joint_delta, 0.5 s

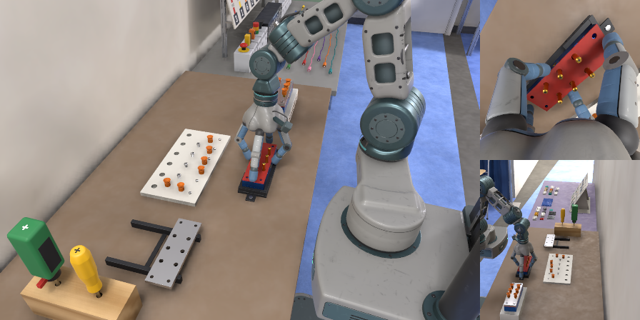R joints 84 -72 10 129 -8 43 -10, 368 -186 44, -1 10 -99, 100 6 0, 51, tips 0 -35 157, 97 0 156, 0 35 157, -97 0 156. Torso joints 581. Base. Camera 164 562 654, 26 -73 -63, -94 -33 -1

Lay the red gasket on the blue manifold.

R500500501501500498500525t500488500i518500489m500512500r485500491 B500500500
